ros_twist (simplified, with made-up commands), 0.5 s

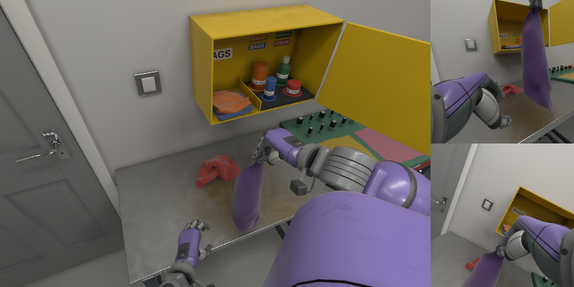R 488 -249 392, 42 17 -89, 91 0 42, 0, tips 14 43 124, 22 50 126, 4 51 127, -13 47 121. L 449 -92 133, 29 -57 -77, -90 12 -43, 40, tips 15 -19 124, 21 -74 125, 4 -74 125, -13 -75 122. Base. Camera 175 11 824, 65 -29 -70, -38 -92 2

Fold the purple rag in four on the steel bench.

right_twist: {linear: {x: 0.000, y: 0.000, z: 0.000}, angular: {x: 0.00, y: 0.00, z: 0.00}}
right_gripper: {position: 0.000}
right_thumb: {thumb_x: 0.000, thumb_y: 0.000, thumb_z: 0.000}
right_index: {index_x: 0.000, index_y: 0.000, index_z: 0.000}
right_middle: {middle_x: 0.000, middle_y: 0.000, middle_z: 0.000}
right_ring: {ring_x: 0.000, ring_y: 0.000, ring_z: 0.000}
left_twist: {linear: {x: 0.000, y: 0.000, z: 0.000}, angular: {x: 0.00, y: 0.00, z: 0.00}}
left_gripper: {position: 0.040}
left_thumb: {thumb_x: 0.000, thumb_y: 0.000, thumb_z: 0.000}
left_index: {index_x: 0.000, index_y: 0.000, index_z: 0.000}
left_middle: {middle_x: 0.000, middle_y: 0.000, middle_z: 0.000}
left_ring: {ring_x: 0.000, ring_y: 0.000, ring_z: 0.000}
cmd_vel: {linear: {x: 0.000, y: 0.000}, angular: {z: 0.000}}
